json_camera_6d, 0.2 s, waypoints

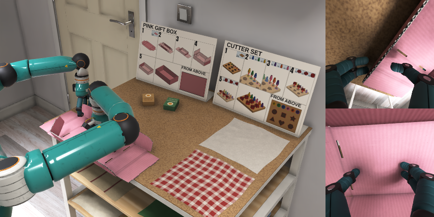R -231 134 1447, 0 84 54, -77 -35 54, 93, tips 0 -55 145, 12 53 146, -12 57 146. L -345 21 1620, -2 92 40, -13 39 -91, 43, tips 0 31 130, 12 -30 130, -12 -30 130. Base. Camera 897, 0 -85 -53
{"right": {"position": [-0.231, 0.134, 1.447], "rotation": [-0.643, 0.407, -0.649, -0.766, -0.347, 0.541], "gripper": 0.093, "thumb": [0.000, -0.055, 0.145], "index": [0.012, 0.053, 0.146], "middle": [-0.012, 0.057, 0.146]}, "left": {"position": [-0.345, 0.021, 1.620], "rotation": [0.991, 0.074, -0.111, -0.131, 0.394, -0.910], "gripper": 0.043, "thumb": [0.000, 0.031, 0.130], "index": [0.012, -0.030, 0.130], "middle": [-0.012, -0.030, 0.130]}, "base": [0.000, 0.000, 0.000]}

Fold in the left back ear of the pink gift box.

{"right": {"position": [-0.228, 0.151, 1.456], "rotation": [-0.647, 0.399, -0.650, -0.762, -0.341, 0.550], "gripper": 0.078, "thumb": [0.000, -0.050, 0.146], "index": [0.012, 0.050, 0.147], "middle": [-0.012, 0.052, 0.147]}, "left": {"position": [-0.346, 0.022, 1.617], "rotation": [0.993, 0.073, -0.091, -0.112, 0.388, -0.915], "gripper": 0.043, "thumb": [0.000, 0.031, 0.129], "index": [0.012, -0.029, 0.130], "middle": [-0.012, -0.030, 0.130]}, "base": [0.000, 0.000, 0.000]}
